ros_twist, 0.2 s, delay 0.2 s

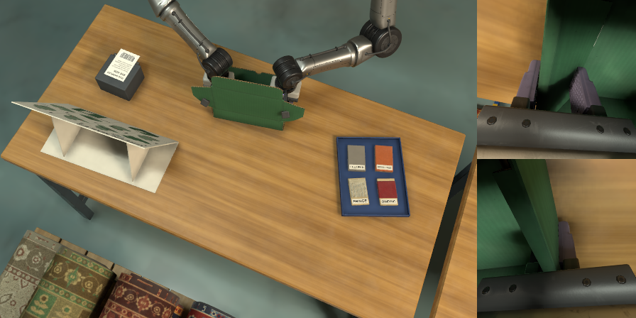R 441 -84 27, 0 0 -100, 22 -97 0, 9. L 393 131 53, 0 0 -100, 22 -97 0, 39. Base. Camera 1174 362 1449, -35 -18 -92, -44 90 -1

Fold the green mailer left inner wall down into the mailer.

right_twist: {linear: {x: 0.000, y: 0.000, z: 0.000}, angular: {x: 0.00, y: 0.00, z: 0.00}}
right_gripper: {position: 0.008}
left_twist: {linear: {x: -0.003, y: 0.017, z: -0.016}, angular: {x: 0.00, y: 0.00, z: 0.00}}
left_gripper: {position: 0.000}
cmd_vel: {linear: {x: 0.000, y: 0.000}, angular: {z: 0.00}}
